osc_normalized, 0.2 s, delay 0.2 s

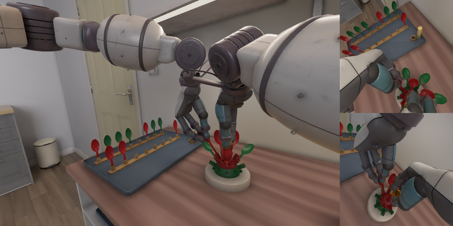R 784 51 131, 0 0 -100, 93 37 0, 17, tips 22 39 153, 34 77 154, 8 76 153. L 779 130 127, 11 -48 -87, 1 -88 48, 0, tips 21 -50 153, 34 -62 155, 8 -62 154. Base. Camera 348 -147 323, 70 68 -23, 68 -73 -7

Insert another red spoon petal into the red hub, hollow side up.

[0.002, 0.006, 0.000, 0.000, 0.000, 0.000, 0.96, -0.001, -0.007, 0.000, 0.000, 0.011, 0.000, 0.001, 0.007, 0.000, 0.001, -0.033, -0.039, 0.000, 0.000, 0.000, 1.00, 0.000, 0.000, 0.000, 0.000, 0.000, 0.000, 0.000, 0.000, 0.000, 0.000, 0.000, 0.000]
